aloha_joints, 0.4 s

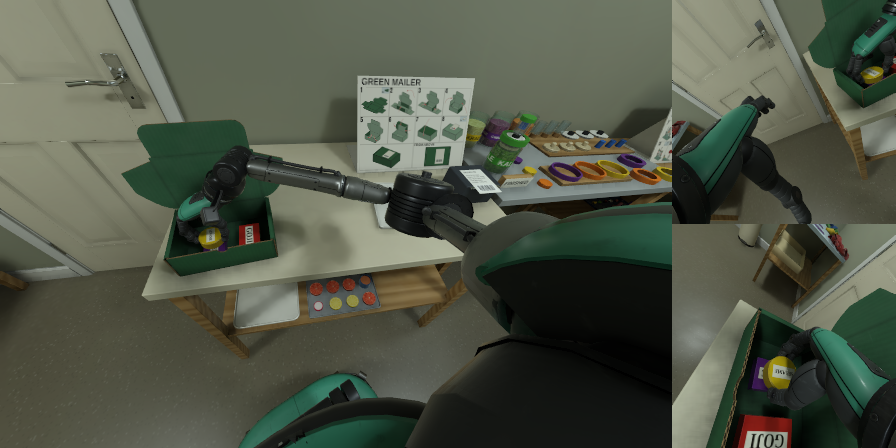R joints 68 25 -69 84 68 -57 -9, 549 31 43, 1 1 -100, 48 88 1, 45, tips 16 14 124, 24 73 125, 6 75 125, -10 42 56, -22 42 51. L joints -12 56 34 131 70 -70 11, 433 328 172, 13 -16 -98, -97 19 -17, 96, tips 16 36 106, 21 -130 107, 4 -130 108, -13 -131 105, -31 -125 83. Torso joints 235. Base. Head -30 42. Camera 130 -42 483, 55 -37 -75, -50 -87 7
[-0.214, 0.980, 0.586, 2.288, 1.215, -1.221, 0.200, 1.00, 0.016, 0.036, 0.106, 0.021, -0.130, 0.107, 0.004, -0.130, 0.108, -0.013, -0.131, 0.105, -0.031, -0.125, 0.083, 1.191, 0.432, -1.201, 1.474, 1.190, -1.000, -0.163, 0.47, 0.016, 0.014, 0.124, 0.024, 0.073, 0.125, 0.006, 0.075, 0.125, -0.010, 0.042, 0.056, -0.022, 0.042, 0.051, 0.235, 0.000, 0.000, 0.000, -0.524, 0.734]

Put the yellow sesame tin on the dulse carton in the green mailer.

[-0.214, 0.980, 0.586, 2.288, 1.215, -1.221, 0.200, 1.00, 0.015, 0.037, 0.106, 0.021, -0.130, 0.107, 0.004, -0.130, 0.108, -0.013, -0.131, 0.104, -0.030, -0.125, 0.083, 1.191, 0.432, -1.201, 1.476, 1.190, -1.000, -0.162, 0.48, 0.016, 0.013, 0.124, 0.024, 0.074, 0.125, 0.006, 0.076, 0.125, -0.010, 0.042, 0.056, -0.022, 0.042, 0.051, 0.235, 0.000, 0.000, 0.000, -0.523, 0.734]
